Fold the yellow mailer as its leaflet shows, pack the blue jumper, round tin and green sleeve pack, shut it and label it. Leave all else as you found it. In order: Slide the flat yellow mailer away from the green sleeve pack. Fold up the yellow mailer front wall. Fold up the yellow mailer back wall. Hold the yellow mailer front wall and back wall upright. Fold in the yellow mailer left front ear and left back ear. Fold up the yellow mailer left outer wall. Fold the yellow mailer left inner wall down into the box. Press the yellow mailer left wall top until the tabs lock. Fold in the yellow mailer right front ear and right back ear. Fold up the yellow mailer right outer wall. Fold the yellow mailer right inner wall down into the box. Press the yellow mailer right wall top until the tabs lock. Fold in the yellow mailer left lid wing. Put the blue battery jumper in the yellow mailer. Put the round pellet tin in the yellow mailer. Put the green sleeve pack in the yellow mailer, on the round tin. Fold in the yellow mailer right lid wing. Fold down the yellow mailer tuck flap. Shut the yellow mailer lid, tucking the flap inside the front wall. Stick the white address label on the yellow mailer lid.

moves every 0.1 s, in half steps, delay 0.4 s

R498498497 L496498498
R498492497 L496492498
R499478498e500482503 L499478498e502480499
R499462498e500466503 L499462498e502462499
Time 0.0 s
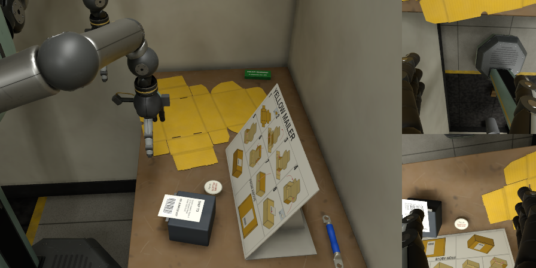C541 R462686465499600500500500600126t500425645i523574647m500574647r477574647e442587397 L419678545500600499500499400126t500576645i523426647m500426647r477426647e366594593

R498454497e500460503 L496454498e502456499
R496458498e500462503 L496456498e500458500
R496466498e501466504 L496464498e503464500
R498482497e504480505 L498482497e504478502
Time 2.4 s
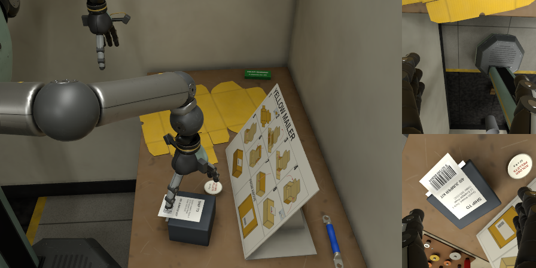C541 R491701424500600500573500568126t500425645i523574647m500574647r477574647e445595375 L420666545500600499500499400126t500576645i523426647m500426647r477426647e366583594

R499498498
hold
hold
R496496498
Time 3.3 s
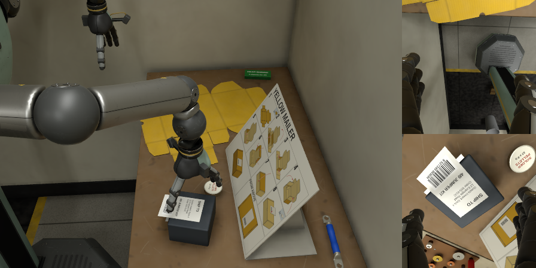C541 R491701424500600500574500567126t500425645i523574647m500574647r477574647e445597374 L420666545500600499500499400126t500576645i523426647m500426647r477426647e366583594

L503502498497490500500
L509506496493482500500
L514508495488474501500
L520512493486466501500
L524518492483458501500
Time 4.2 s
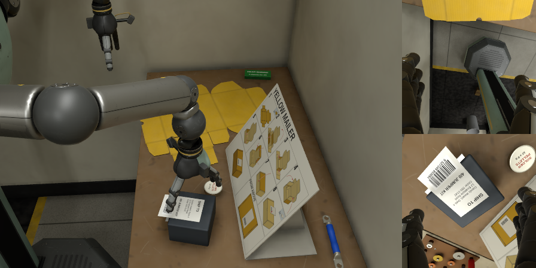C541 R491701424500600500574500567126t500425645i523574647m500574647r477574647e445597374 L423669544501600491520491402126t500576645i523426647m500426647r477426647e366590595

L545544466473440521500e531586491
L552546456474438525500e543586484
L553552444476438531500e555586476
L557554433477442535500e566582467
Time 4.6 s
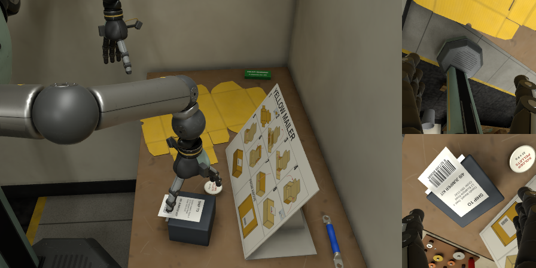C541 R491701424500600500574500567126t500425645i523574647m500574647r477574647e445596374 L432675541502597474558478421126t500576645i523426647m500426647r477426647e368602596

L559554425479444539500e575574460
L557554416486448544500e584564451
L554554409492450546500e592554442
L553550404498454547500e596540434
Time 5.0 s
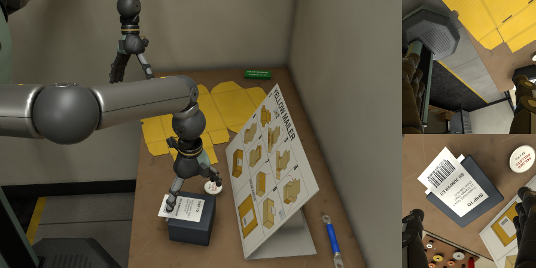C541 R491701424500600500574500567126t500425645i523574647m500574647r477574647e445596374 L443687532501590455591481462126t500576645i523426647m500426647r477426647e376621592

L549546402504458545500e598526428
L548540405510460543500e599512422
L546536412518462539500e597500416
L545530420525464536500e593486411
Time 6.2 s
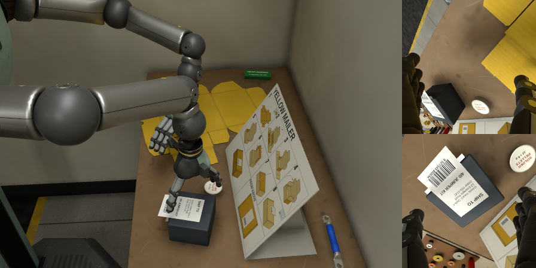C541 R491701423500600500574500567126t500425645i523574647m500574647r477574647e445596374 L479714481479589459562545565126t500576645i523426647m500426647r477426647e433631546

L556468508527472489500e519460433
L550466512523476487500e516462445
L541468514519478488500e510472454
L533472513516482491500e507478457
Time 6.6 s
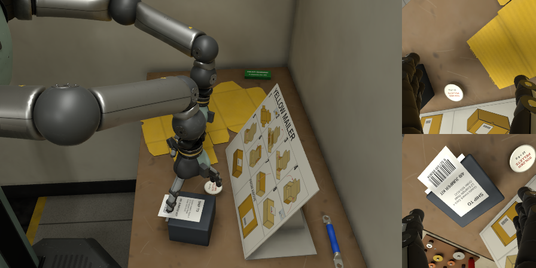C541 R491701423500600500574500567126t500425645i523574647m500574647r477574647e445596374 L493712480486597479541525588126t500576645i523426647m500426647r477426647e443620530

L522478509511488492500
L512484503506494495500
L502492503503498498500
hold
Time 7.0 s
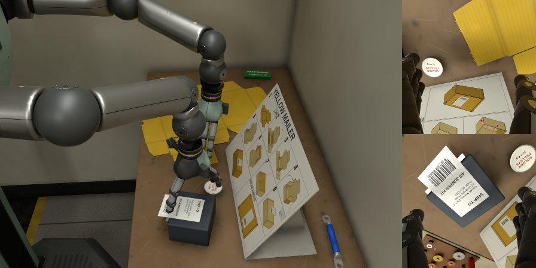C541 R491701423500600500574500567126t500425645i523574647m500574647r477574647e445596374 L505705482496600494524507597126t500576645i523426647m500426647r477426647e446611519

L496498501
hold
hold
hold
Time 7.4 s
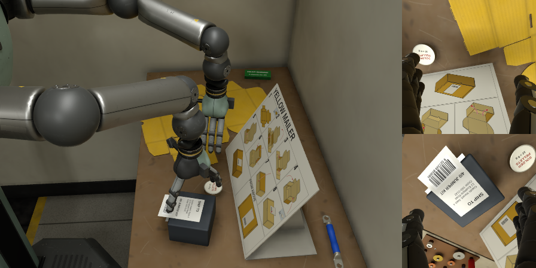C541 R491701423500600500574500567126t500425645i523574647m500574647r477574647e445596374 L509702484500600500518500598126t500576645i523426647m500426647r477426647e447609516

hold
L493496500
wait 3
B500501504
B501502515
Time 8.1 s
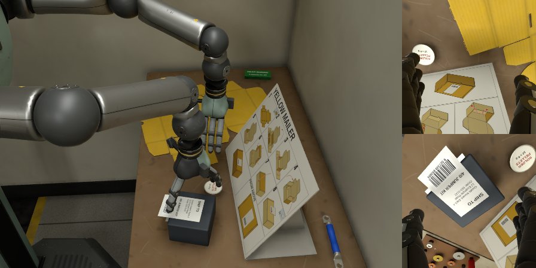C541 R491701423500600500574500567126t500425645i523574647m500574647r477574647e445597374 L509702484500600500518500598126t500576645i523426647m500426647r477426647e446608516

R497498502 B503505530
B504507545
B505510556
L495500506 B505511565
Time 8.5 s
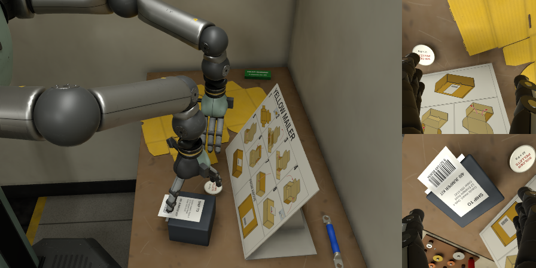C541 R491701424500600500574500567126t500425645i523574647m500574647r477574647e445597374 L509702484500600500518500598126t500576645i523426647m500426647r477426647e446608517

B506512569
B505511569
B505510563
B504509555
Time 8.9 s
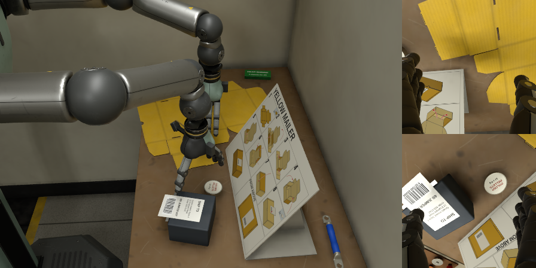C541 R495701446500600500565500576126t500425645i523574647m500574647r477574647e456597391 L505702508500600500505500600126t500576645i523426647m500426647r477426647e438608532

B504508545
B502505530
B501502515
hold
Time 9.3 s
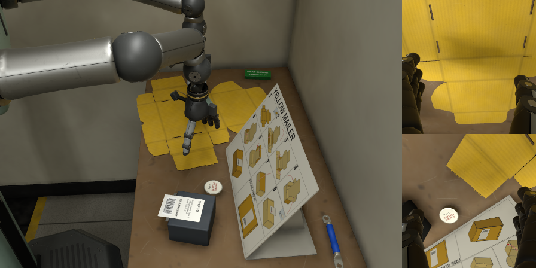C541 R495701483500600500548500588126t500425645i523574647m500574647r477574647e468596420 L491702546500600500484500599126t500576645i523426647m500426647r477426647e421608556

hold
hold
hold
hold
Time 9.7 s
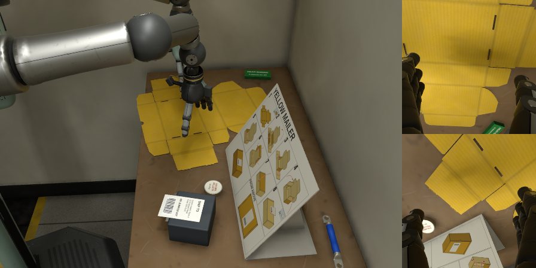C541 R491701501500600500539501592126t500425645i523574647m500574647r477574647e471596435 L482702563500600499475501597126t500576645i523426647m500426647r477426647e411608566

hold
hold
hold
R491544494 L491542494e506516488
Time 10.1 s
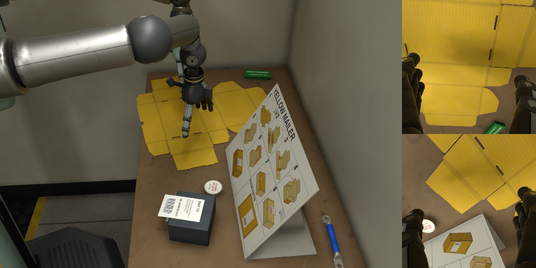C541 R492701499500600500539500592126t500425645i523574647m500574647r477574647e471597435 L482702561500600500475500597126t500576645i523426647m500426647r477426647e412608565

R484588492 L484586495e506530485
R482600493500502500500 L484596495e505544481
R486588495 L488586494e506550475
R491574494 L492570496
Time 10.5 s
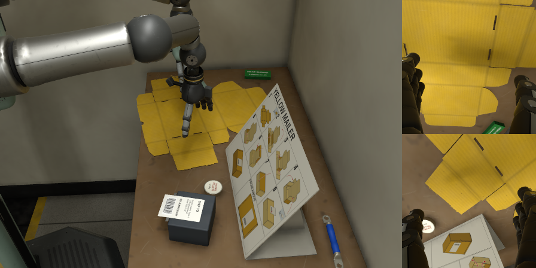C541 R492701500500600500539500592126t500425645i523574647m500574647r477574647e471597435 L482702562500600500475500597126t500576645i523426647m500426647r477426647e412608565

R495556496 L495552496
R496530498 L496528498
hold
R499498498
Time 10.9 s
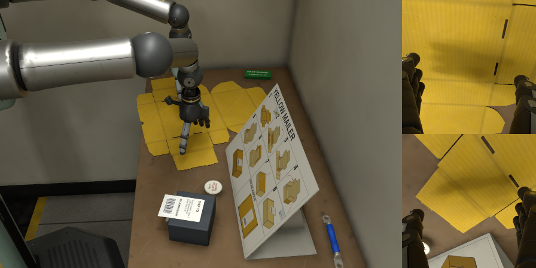C541 R489721499500600500540500592126t500425645i523574647m500574647r477574647e470609437 L479721561500600500475500597126t500576645i523426647m500426647r477426647e412616562

hold
hold
hold
R497500500 L496500498
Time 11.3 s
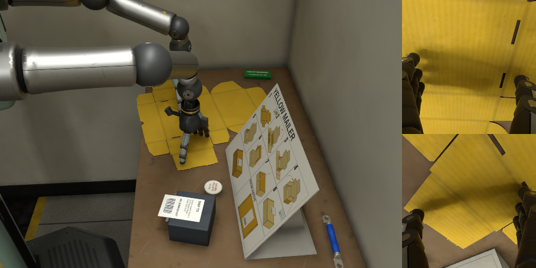C541 R488729498500600500540500592126t500425645i523574647m500574647r477574647e469614439 L479729560500600500475500597126t500576645i523426647m500426647r477426647e413621559

R497504500 L496504498
R497508500 L496508498
R499510498 L494510499
R499510498 L494510499
R497510500 L496508498
R497510500 L496506498
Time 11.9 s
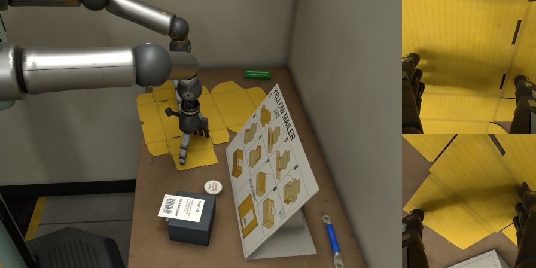C541 R488730498500600500540500592126t500425645i523574647m500574647r477574647e469615439 L479729561500600500475500597126t500576645i523426647m500426647r477426647e413622559

hold
hold
L497502500
L497504500
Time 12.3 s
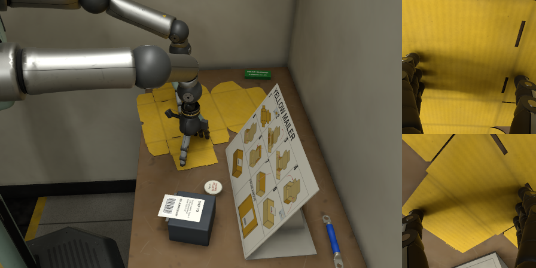C541 R488732498500600501540499592126t500424645i523574647m500574647r477574647e469616439 L479732560500600500475500597126t500576645i523426647m500426647r477426647e413624557

R496510498t500501501 L497506500
L497508500500500500500
Rt500502501
Ri500501500m500501500r500501500 L497508500
L497510500
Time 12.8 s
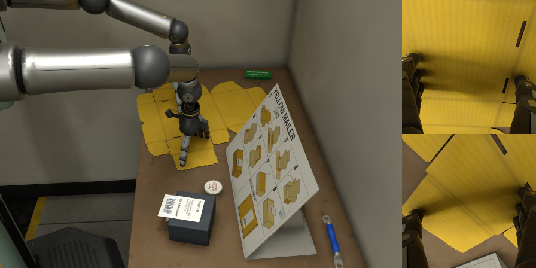C541 R488732498500600501540499592126t500424645i523574647m500574647r477574647e469616439 L479732560500600500475500597126t500576645i523426646m500426646r477426646e413624557

hold
Lr500501501
R497510500 Lm500501501
Lt500499501i500501501
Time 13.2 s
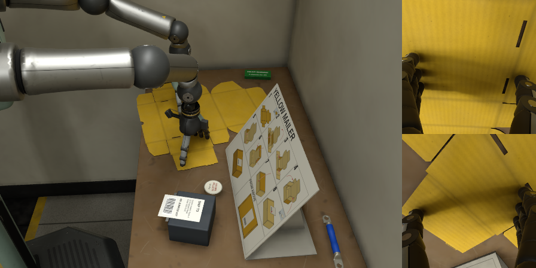C541 R488732498500600500540499592126t500424645i523574647m500574647r477574647e469616440 L479732560500600500475500597126t500576645i523426646m500426646r477425646e414625556

R494510499 L494510499
R481512495500502500500 L484512495501502502500m500502500r500502500
R463514491 L471512492501504502500
R443514485498504501500t500501500i500499500m500499500r500499500 L453514488501506502500t500498500i500501500
R433514481498506501500 L443514485501506502500
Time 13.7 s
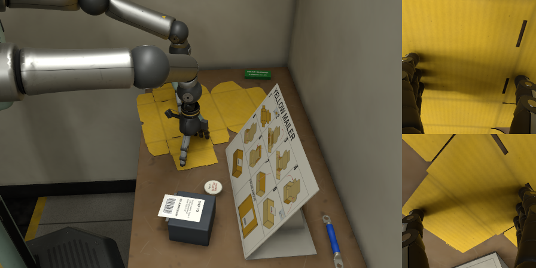C541 R488731498500600501540499592126t500424645i523574647m500574647r477574647e469616440 L479732560501600500475500597126t500576645i523426647m500426647r477425647e414625556

R426514479501506502500m500498500r500498500 L439514483501508502500
R425514477501506502500i500497501 L438514482501508502500t500497501
R425516477501508502500m500497501 L438514482501508504500r500502501
R426516479501508502500i500497501r500498501 L439516483501508504500t500496502i500503501
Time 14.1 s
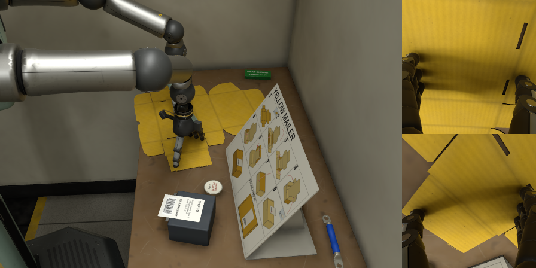C541 R482732496501600500543500590126t500425645i523576646m500576646r477575646e470616437 L474732559501600500478500597126t500577644i523425647m500426646r477426646e410623564

R429516479500506500500i500497501 L439516483501508502500
R431516479500506500500r500498501 L442516484501508502500m500502502
R438516482501506502500i500496501 L447516487502508503500r500503502
R448516484501504502500t500501501i500496502m500497502 L456518488t500495502i500504501
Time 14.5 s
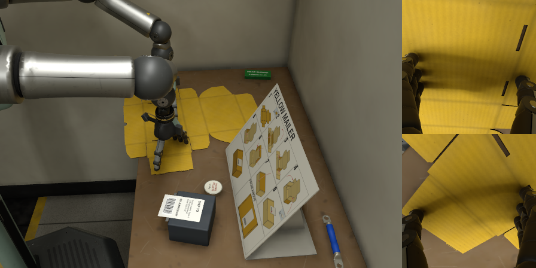C541 R467732493500600500548500588126t500424644i523575646m500575646r477575646e471618431 L463732555501600500483501598126t500577644i523425646m500425646r477425646e404622574

R466516488i500496502m500496502r500497501 L470518493501504504500
Lt500495502m500503501
Ri500495502
Rr500497502 Lt500494503i500503502
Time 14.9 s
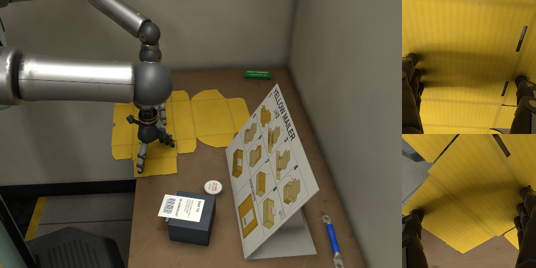C541 R455732489501600500551500586126t500424644i523575646m500575646r477575646e471620429 L454732552502600500487501599126t500577644i523425646m500425647r477425646e398622580

R496494498 Lm500503501r500503501
R484468492501498502500i500495502m500496502
R472444486504496499500i500497501r500498501 Lt500493503
R463444491514494495500t500499499i500502499m500501499r500501499 L484516499
R459458499523494487500m500502499r500502499
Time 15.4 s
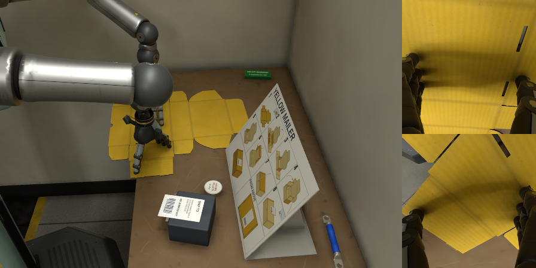C541 R453731489501600500552500585126t500424645i523575646m500575646r477575646e471620428 L453732551501600499488501599126t500577644i523426646m500426647r477426647e397622582

R455474504529494485500t500499500i500503499 L487516500t500493503r500503501
R452480506532494486500e498506461 Li500504502
R450484508532494486500 Lm500503501
R452484509532494486500m500501500 Lt500492503r500504501
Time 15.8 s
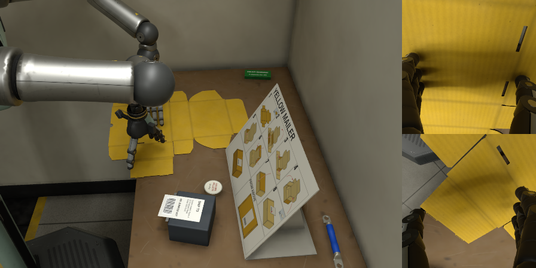C541 R448722487502600505549495587126t500425645i523571648m500571648r477572648e472616423 L453732551501600499488501599126t500577645i523426647m500426647r477426647e397622582

R452486509533494485500 Li500504501
R453486508532496486500 L487518500
R462488506526496488500
R469490506521496491500e475546431 Lm500504501
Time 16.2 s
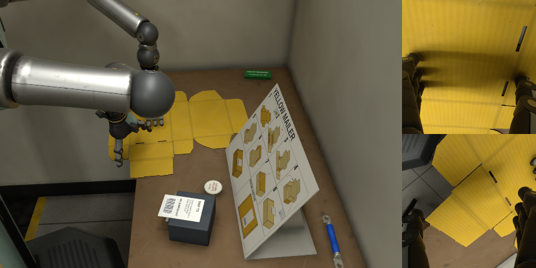C541 R438717489512595528544470585126t500424645i523574646m500573647r477574647e472617414 L453732551501600499488501599126t500576645i523426647m500426647r477426647e397621581

R473490508520496493500e468550429
R475492507517496492500e465550438
R476492505517496492500e465550454
R478492507517498492500e466554468 Lt500491504
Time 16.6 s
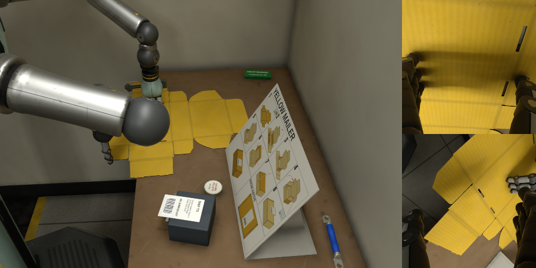C541 R429714491520585549537447577126t500424645i523574646m500574647r477574647e470626403 L453732551501600500488501599126t500576645i523426646m500426646r477426646e397622581

R480492507517498492500e465556481 Lr500504502
R479492506518498491500e461560485
R472490509524496489500e441576479 Li500504502m500504502
R462488509529496485500e428582475 Lt500491503
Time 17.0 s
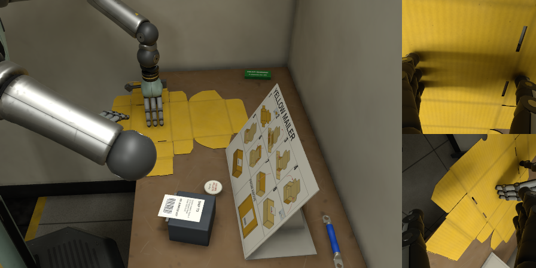C541 R424712492523577559532436570126t500424645i523574646m500574647r477574647e463637390 L453732551501600499488501599126t500577645i523426646m500426646r477426646e397622581

R460494510532496483500e427572477 Li500505502
R463504514535496480500e431560479 L487516500t500491503
R469524516535498483500e444548492
R476544518535500486500e456542511
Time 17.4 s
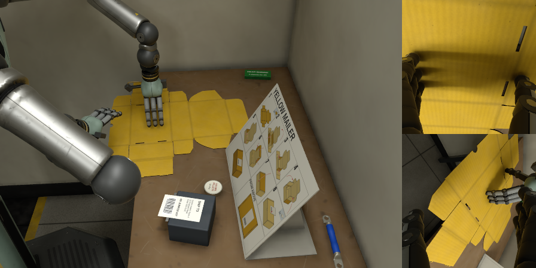C541 R419710493525567570527426561126t500424645i523574646m500574647r477574647e453651385 L453732551501600500488500599126t500576645i523426646m500426646r477426646e397622581

R485552524533500487500e465540527
R495554526529500488500e468538534
R509540531520502493500e477530535 L487518500t500490504
R524520537510506497500e490520533
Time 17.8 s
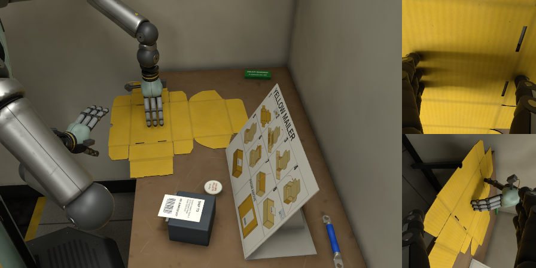C541 R411711496530544584516410541126t500424645i523574646m500574647r477574647e438665382 L453732551501600499488501599126t500576645i523426647m500426646r477426647e397622581

R535506539504508499500e501510532 L487516500
R539498538500508500500
R530482530
R517464515
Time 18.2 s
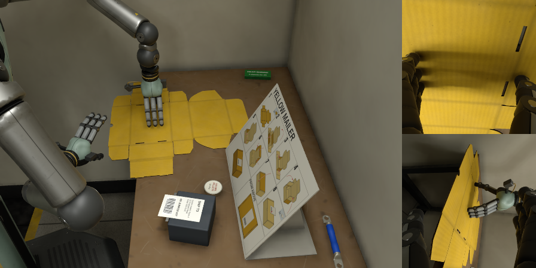C541 R410721502534523591508403521126t500424645i523574646m500574647r477574647e431673388 L453732551501600499488501599126t500576645i523426647m500426646r477426647e397622581

R515450506499498498500t500501500
R519442505500492497500 Lt500490503
R528444507502488499500t500504501e552456486
R535450506502486499500t500505502e557448486 Lm500505502r500505502
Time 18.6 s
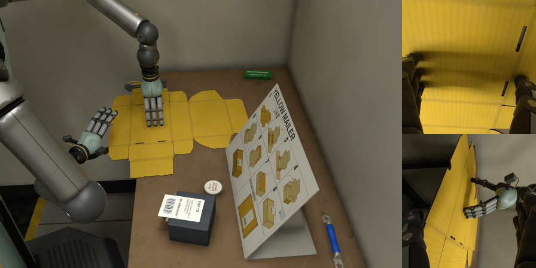C541 R418721509538521590509402519126t500423645i523574646m500574647r477574647e432674393 L453732551501600500488501599126t500576645i523426647m500426646r477426647e397621581

R542458506502484499500t500505502e557440482
R549468505500484497500t500505502
R539480505500488497500 Lt500490504
Rt500506502
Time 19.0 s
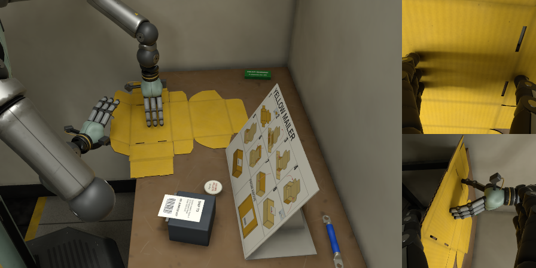C541 R421710510534522592509402520126t500421643i523574646m500574647r477574647e439668390 L453732551501600500488501599126t500576645i523426647m500426646r477426646e397622581

Rt500506503 Li500506502
Rt500506503
R504496502t500506503
R519496505500494497500t500507503
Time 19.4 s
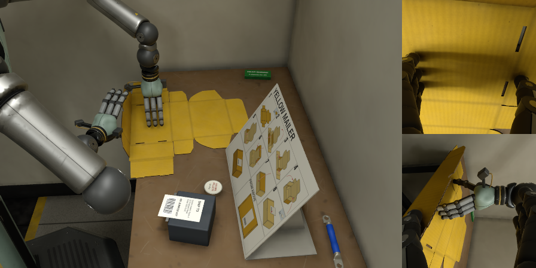C541 R429704511524522595507402520126t500422644i523574646m500574647r477574647e449657387 L453732551501600499488501599126t500576645i523426647m500426646r477426647e397622581

R542498508502488499500
R557506509503484498500
R559514508502484496500e528462504 Lt500490504
R527514487t500506502 L487518500i500505502
R486508458499500496500t500503501
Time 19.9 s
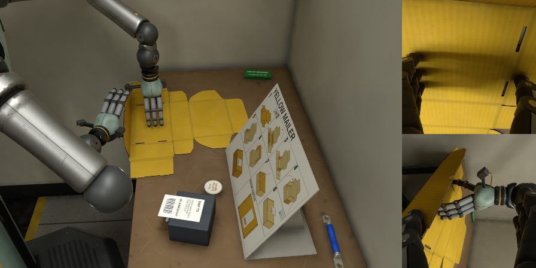C541 R431704512522522595506402521126t500423644i523574646m500574647r477574647e451655386 L453732551501600499488501599126t500576645i523426647m500426647r477426647e397622581

R457502440500506497500t500499500
R450500438500508497500t500496499 L487516500
R456508443499508498500t500495498e476510468
R465514451500508500500t500495498
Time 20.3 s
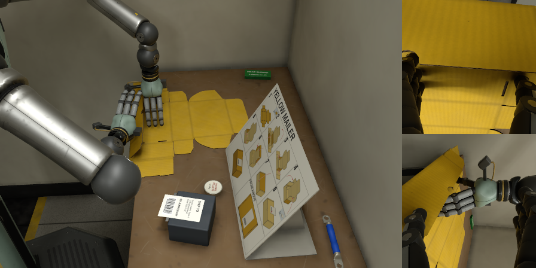C541 R440706512513521597504402520126t500430647i523574646m500574647r477574647e455648385 L453732551501600499488501599126t500576645i523426647m500426647r477426647e397622581

R487516467t500495498
R511516482500498500500
R533510500499492498500t500498499
R547504512499488498500
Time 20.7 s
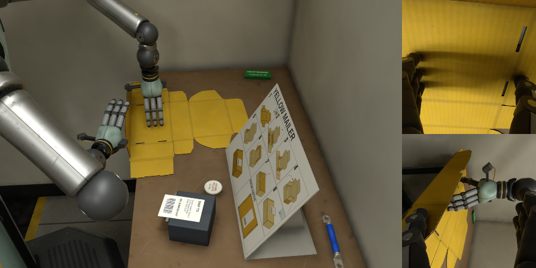C541 R431707499518521596505402521126t500429647i523574646m500574647r477574647e449650376 L453732551501600500488501599126t500576645i523426647m500426647r477426647e397622581

R550500522500486500500e517476502
R547500532500484500500e517482509
R534498542500484500500
R523498550500486500500
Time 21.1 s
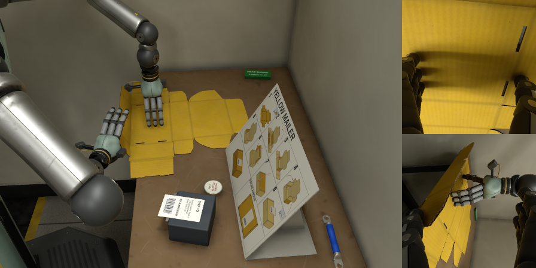C541 R433710494517521596504402521126t500425645i523574646m500574647r477574647e448648373 L453732551501600500488501599126t500576645i523426647m500426647r477426647e397622581

R510498553500486500500 Li500504502
R497498552499484498500t500501501
R489498551499486498500
R485500549500486500500 Lr500504501
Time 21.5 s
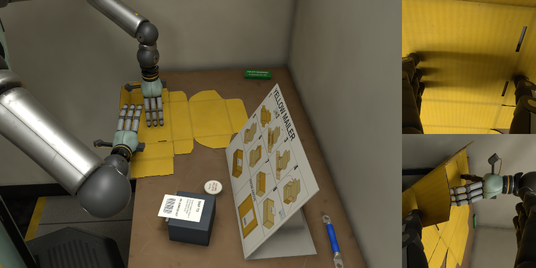C541 R442710501506521598502402521126t500424645i523574646m500574647r477574647e453644376 L453732551501600500488501599126t500576645i523426647m500426647r477426647e397622581

R499496508500494500500t500502501e508494511
R524490449502508499500e495478461 Li500504501
R542488413502514499500t500502500e485470431 L487516500
R548488408500514500500t500501500e481466429 Li500505501
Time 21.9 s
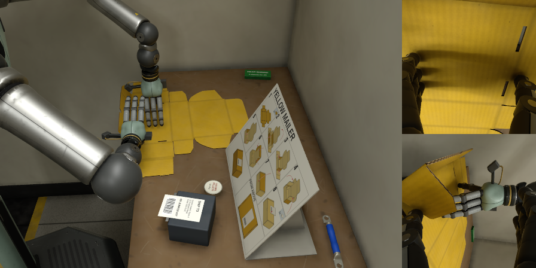C541 R442710512496521598499402521126t500423645i523574646m500574647r477574647e457645384 L453732551501600500488501599126t500576645i523426647m500426647r477426647e397622581

R557490416500512500500t500499500 Lt500491503
R564494426501512502500 Lr500504502
R571500441503510500500t500499500
R578504458504508499500
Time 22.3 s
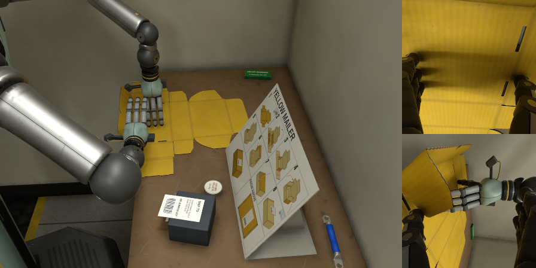C541 R447709504498521598500402521126t500425646i523574646m500574647r477574647e456641379 L453732551501600500488500599126t500575645i523426647m500426647r477426646e397622581

R588508483507508500500e507510515 Li500504502
R594516504510508500500e514526537
R565512513509506498500
R526504508
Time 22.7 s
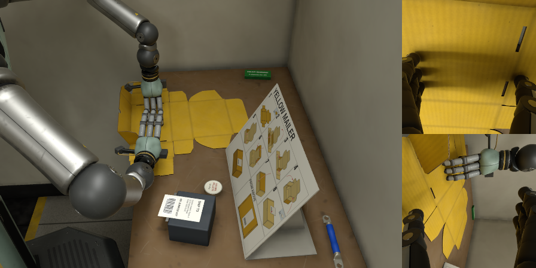C541 R462708488506520598502402520126t500424645i523574646m500574647r477574647e452635367 L453732551501600500488501599126t500575645i523426646m500426647r477426647e397622581

hold
hold
hold
hold
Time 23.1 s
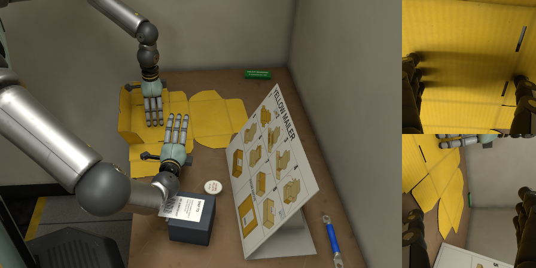C541 R480710486511514598502401514126t500424645i523574646m500574647r477574647e453639372 L453732551501600499488501599126t500575645i523426647m500426647r477426647e397622582

R497500502 Lt500492504i500504502
R496502505
hold
hold
Li500503501r500503501
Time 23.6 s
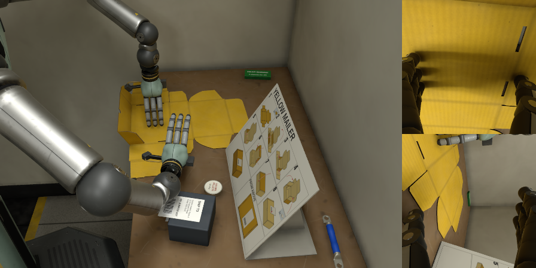C541 R480710486512514598502401513126t500424645i523574646m500574647r477574647e453639372 L453732551501600499488501599126t500575645i523426647m500426647r477426647e397622582

L483512501505494504500t500492503
L476506498512482506500m500504501
L472506496512474506500t500494501
R498498501 L469508496508472504500t500500499
